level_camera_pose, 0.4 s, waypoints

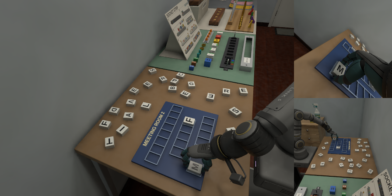R 118 530 277, -1 100 -1, -89 0 45, 37, tips 11 14 104, 18 64 105, 3 64 105. Base. Camera 556, -4 65 76, 100 6 0
R530632319499600499411500545037t500500500i500500500m500500500 B500500500

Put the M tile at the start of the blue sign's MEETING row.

R530633319500600499411500545048t501494500i500505500m500506500
